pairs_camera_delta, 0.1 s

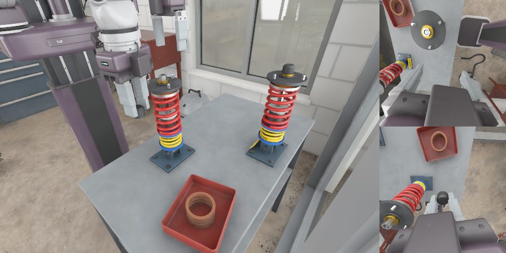R -117 -44 414, 4 82 57, -49 51 -71, 29. L -58 -247 556, 4 82 57, -68 -40 62, 94. Base. Camera 479, -4 -82 -57

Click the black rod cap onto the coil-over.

R: position x=+12 y=-51 z=+13 rotation rx=+0.0 ry=-4.8 rz=-2.8 grip=-10 | L: position x=+4 y=-11 z=+17 rotation rx=-0.4 ry=-7.4 rz=-5.1 | base forward=+0 left=+0 turn_left=+0.0
